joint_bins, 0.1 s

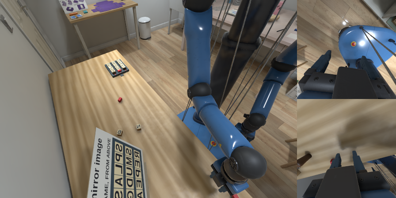R joints -33 29 81 -1 -107 74, 525 76 844, 5 2 -100, -65 -76 -5, 38. L joints -5 -40 100 0 -60 1, 134 211 575, 0 0 -100, -8 -100 0, 94. Torso joints 627. Base. Camera 703 -89 1448, -54 -33 -77, -46 88 -6

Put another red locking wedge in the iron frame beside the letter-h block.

123 138 111 128 132 126 103 127 128 128 128 128 129 255 128 128 128 128
